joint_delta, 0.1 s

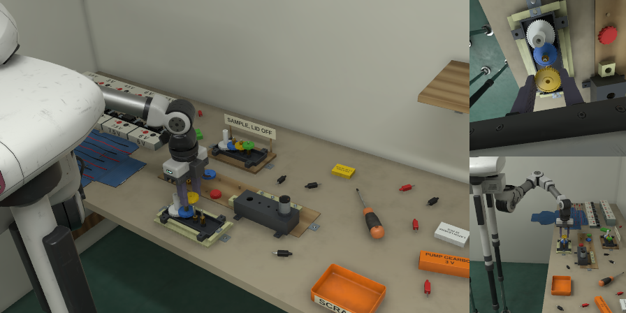R joints -59 107 100 128 82 72 32, 618 -24 91, -1 -1 -100, 99 -14 0, 36. Torso joints 643. Camera -229 -677 892, 72 44 -55, 49 -87 -6

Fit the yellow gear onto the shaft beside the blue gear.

R507497506501506497492494
